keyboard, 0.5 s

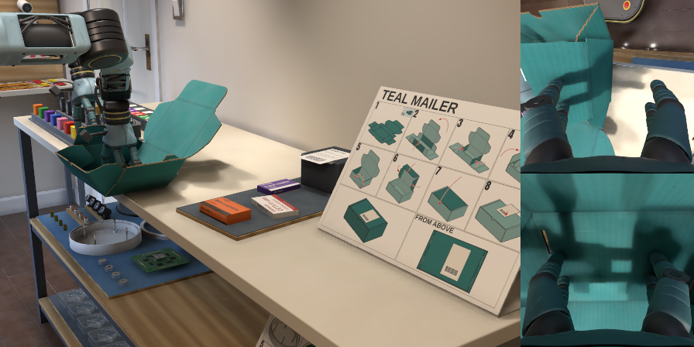R -333 441 1497, 1 100 0, -55 0 83, 112, tips 19 -66 131, 19 66 131, -19 66 131, -19 -66 132. L -429 358 1637, 19 94 -27, -53 34 78, 112, tips 19 66 131, 19 -68 130, -19 -66 131, -19 66 131. Base. Camera 1275, 0 28 96, 100 1 0

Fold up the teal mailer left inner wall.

R> x11 L> a11 r53 w17 i8 j5 x30 thumb 0 -19 0 index 0 20 1 middle 0 19 1 ring 0 -18 0
